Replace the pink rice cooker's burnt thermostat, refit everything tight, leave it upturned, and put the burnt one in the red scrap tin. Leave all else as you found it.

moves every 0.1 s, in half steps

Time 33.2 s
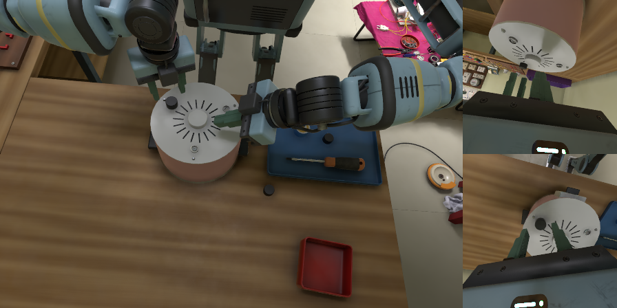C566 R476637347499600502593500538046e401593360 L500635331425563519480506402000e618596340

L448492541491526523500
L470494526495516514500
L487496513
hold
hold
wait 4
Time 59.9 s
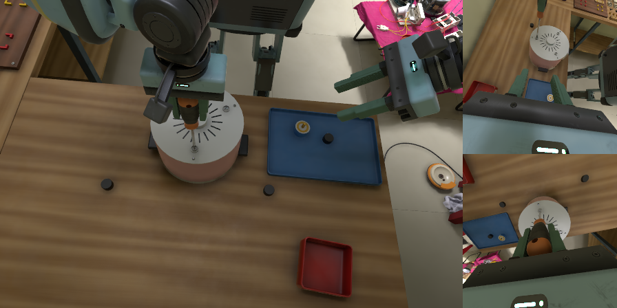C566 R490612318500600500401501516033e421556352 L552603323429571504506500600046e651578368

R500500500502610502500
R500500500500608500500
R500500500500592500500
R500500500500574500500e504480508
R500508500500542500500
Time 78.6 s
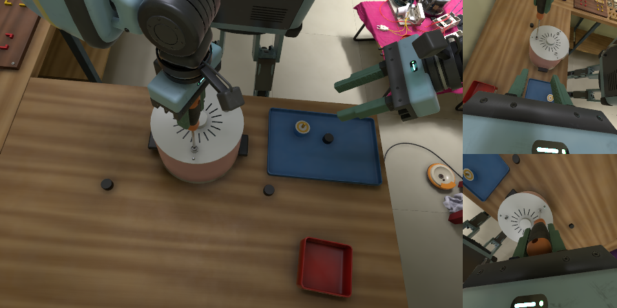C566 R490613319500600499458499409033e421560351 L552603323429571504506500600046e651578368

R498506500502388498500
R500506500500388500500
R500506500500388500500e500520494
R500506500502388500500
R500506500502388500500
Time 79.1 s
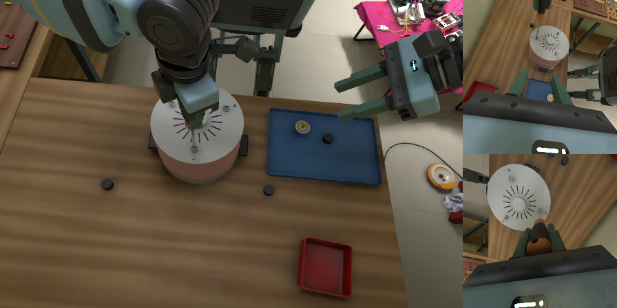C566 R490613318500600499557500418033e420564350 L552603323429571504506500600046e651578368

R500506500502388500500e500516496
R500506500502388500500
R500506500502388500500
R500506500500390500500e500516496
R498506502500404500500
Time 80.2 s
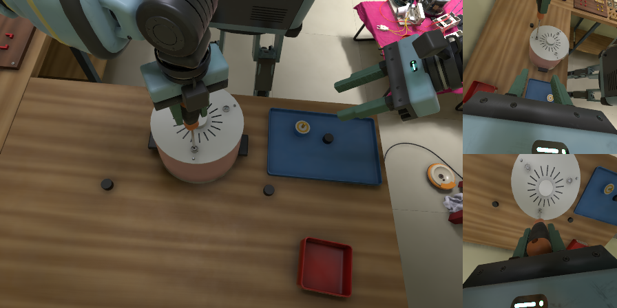C566 R490613318500600499591500542033e420570348 L552603323429571504506500600046e651578368

R500488500502504500500
R500488502502528500500
R500494502500558500500e498486504
R500498500500584500500
R500498498500602500500
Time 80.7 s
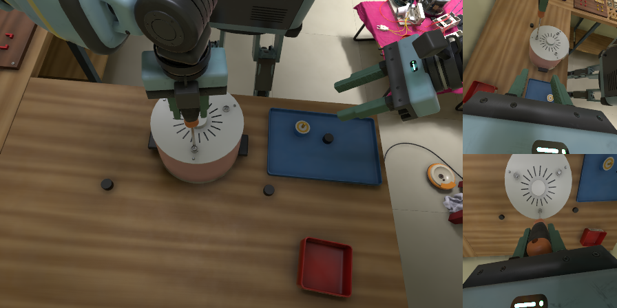C566 R490611319500600500600500502033e420567349 L552603323429571504506500600046e651578368

R500500500500608500500e500484504
R500500500500608500500
R500500500500608500500
R500500500500608500500e498482506
R500500500500610500500
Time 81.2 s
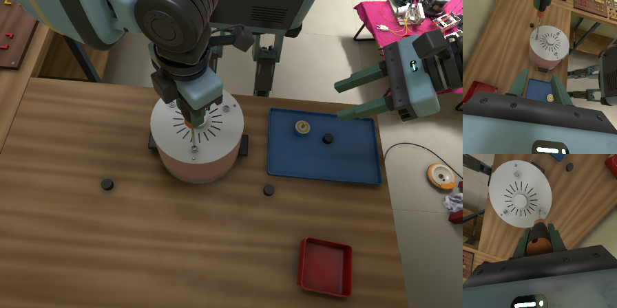C566 R490611318500600499553499415033e420563350 L552603323429571504506500600046e651578368

R500500500502610500500
R500500500502610500500e500480506
R500500500500608500500
R500498500500608502500
R500500500500610502500
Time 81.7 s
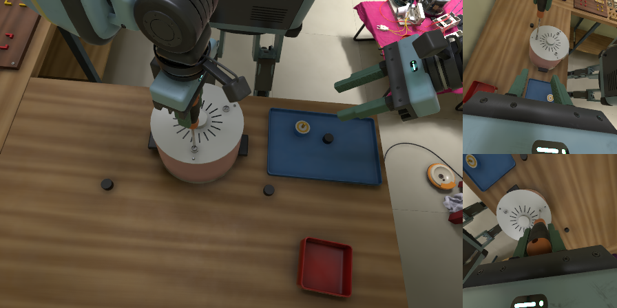C566 R490611318500600500453500411033e421558351 L552603323429571504506500600046e651578368

R500498500500610500500e502478508
R500500502500608500500
R500500500500608500500
R500500500500608500500e505474510
R500498500500610500500
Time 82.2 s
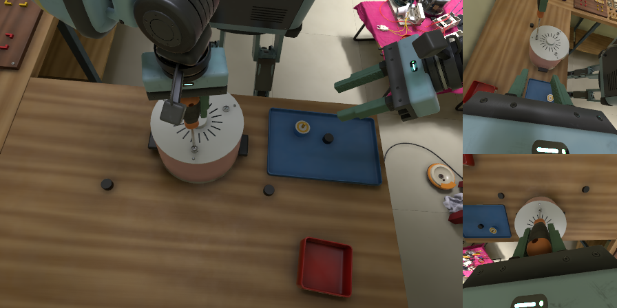C566 R490611319500600500401500485033e422552354 L552603323429571504506500600046e651578368

R500498500500608500500
R500500500500610500500
R500500500500608500500
R500500500502594500500
R500500500502574500500e512478507
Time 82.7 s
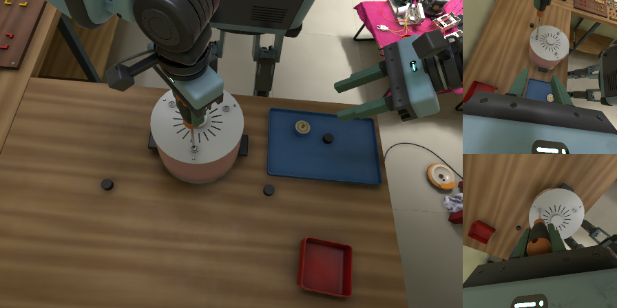C566 R490611319500600500442500581033e424546356 L552603323429571504506500600046e651578368

R500508500500542500500
R500516500500508500500
R500514500500472500500
R500506500500440500500
R498506500500414500500
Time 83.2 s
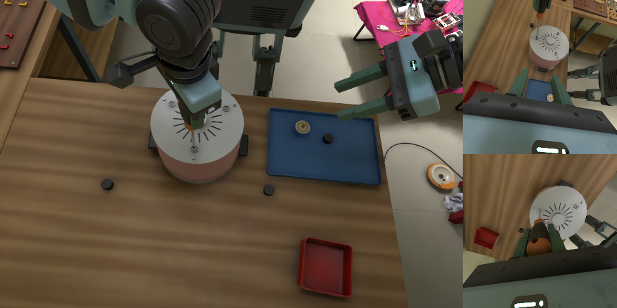C566 R490613319500600500439500579033e424547355 L552603323429571504506500600046e651578368

R498506500500398500500
R498506500500390500500
R500506498500390500500e497522490
R500506498500388500500
R500506500500388500500
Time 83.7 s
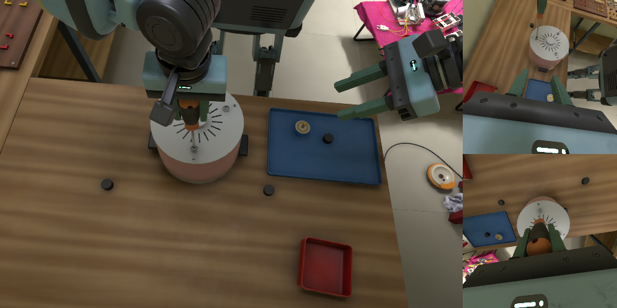C566 R490613319500600500400500491033e422553353 L552603323429571504506500600046e651578368

R498506500500388498500
R498506500500388498500e492522494
R500506500500390500500
R500506500500390500500
R500506498502388500500
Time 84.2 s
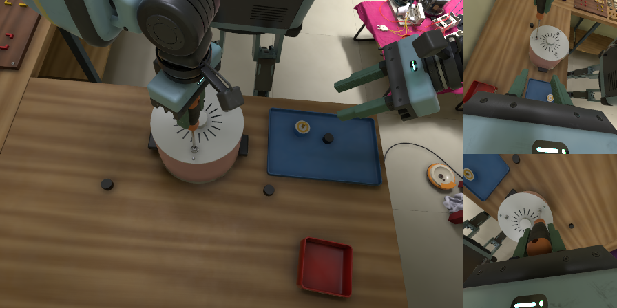C566 R490613319500600499458499409033e421559351 L552603323429571504506500600046e651577368

R500506498502388498500e496522494
R500506500500388498500
R500506502500390498500
R500506500500390500500e498516496
R500506500502388500500
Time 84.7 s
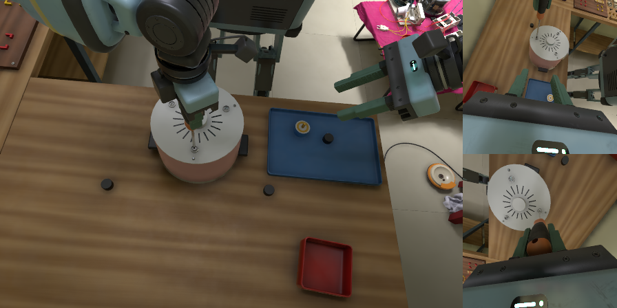C566 R490613318500600499557499418033e420563350 L552603323429571504506500600046e651578368

R500506500502388500500
R500506500502388500500e498518496
R500506502502390500500
R500506502500392500500
R500506502502404500500
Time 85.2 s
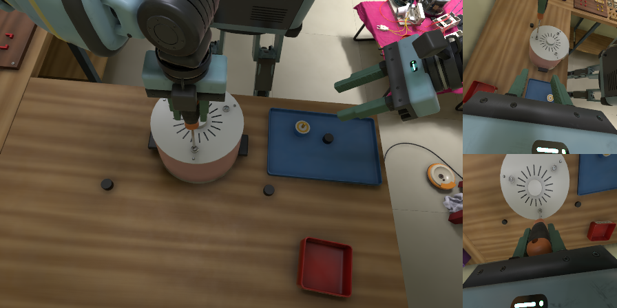C566 R490613318500600499600500508033e420568349 L552603323429571504506500600046e651578368

R498506500502424500500e500510498
R498506500502456500500
hold
hold
hold
R500496502
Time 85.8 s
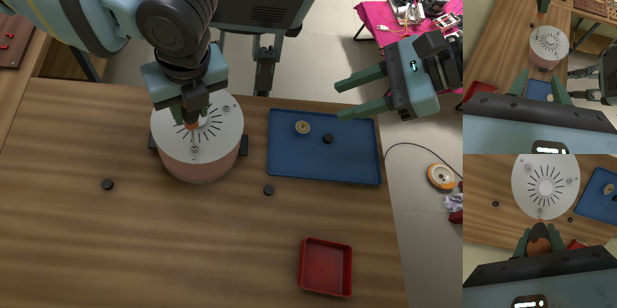C566 R490613318500600499591500542033e420569349 L552603323429571504506500600046e651577368

R500488502502504500500
R500486502502530500500
R500494500500560500500
R500500500500584502500
R500500500500600502500e502480504
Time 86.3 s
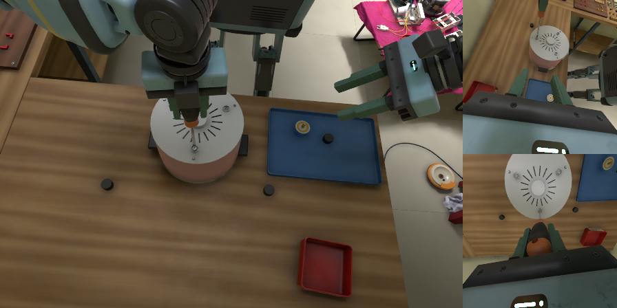C566 R490611319500600500600500502033e421567349 L552603323429571504506500600046e651577368

R500500500500608500500
R500498500500608500500
R500498500500610500500
R500500500500610500500e500480506
R500502500500608500500
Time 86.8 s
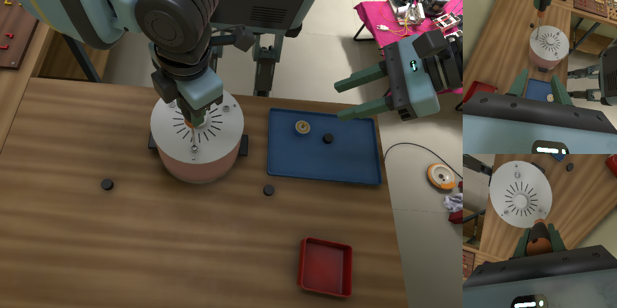C566 R490611319500600500553500415033e421562350 L552603323429571504506500600046e651578368

R500498500500608500500
R500500500500608500500
R500500500500610500500e502480506
R500500500500610500500
R500498500500608500500e504476508
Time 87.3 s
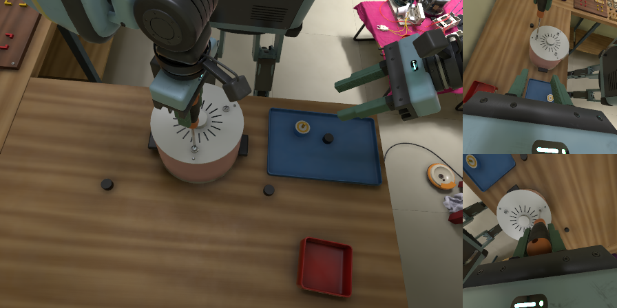C566 R490611318500600500453500412033e421557352 L552603323429571504506500600046e651577368

R500502500500608500500
R500498500500610500500
R500498500500610500500e508476508
R500500500502610500500
R500500500500608500500
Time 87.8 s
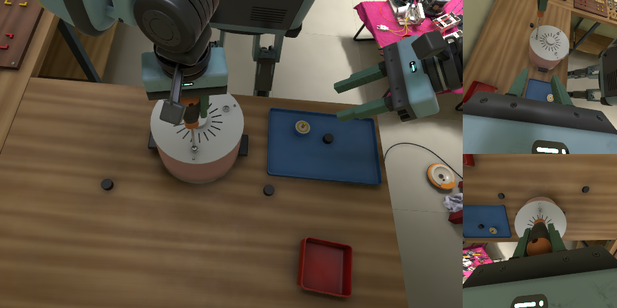C566 R490611319500600500400500496033e422551354 L552604323429571504506500600046e651578367

R500496500500610502500e509472509
R500500500502608502500
R500500500500606500500
R500502500500594500500e507476512
R500500500500574500500
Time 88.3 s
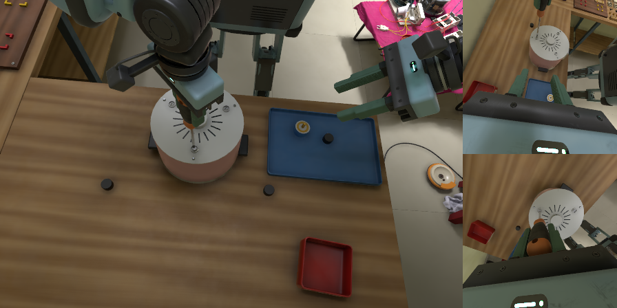C566 R490611318500600500441500581033e424544356 L552603323429571504506500600046e651578368

R500508500500542500500
R500516500500510500500
R500514500500474500500
R500506500500442500500
R498506500500414500500
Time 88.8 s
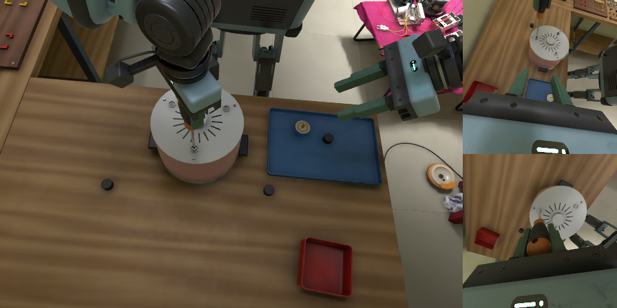C566 R490613319500600500439500580033e424545356 L552603323429571504506500600046e651578368

R498506500500396500500
R498506500500390500500e493524490
R500506498500390500500
R500506498500388500500
R500506500500388500500
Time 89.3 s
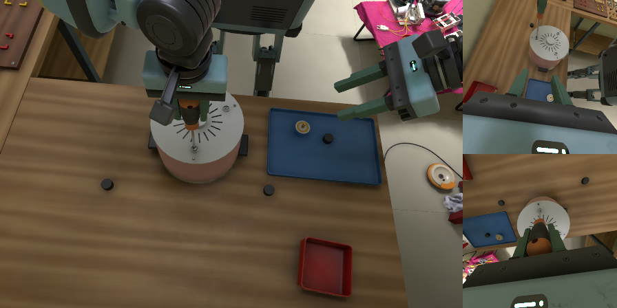C566 R490613319500600500400500491033e422552353 L552603323429571504506500600046e651578368

R498506500500390498500e496522492
R498506500500390498500
R500506500500388500500
R500506500500388500500
R500506498502390500500e496520494
